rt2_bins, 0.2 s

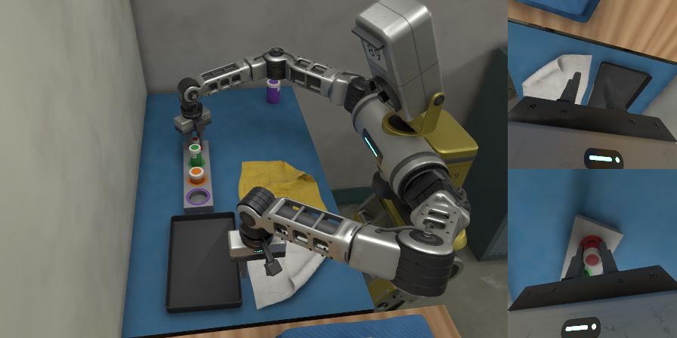R 529 -394 825, 0 0 -100, -87 -50 0, 27. L 443 220 939, 0 -5 -100, 100 -6 0, 42. Base. Camera 555 768 1724, -14 -74 -66, -98 19 0

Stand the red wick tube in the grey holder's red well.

0 128 128 128 128 128 128 159 128 128 128 128 128 128 158 128 128 128
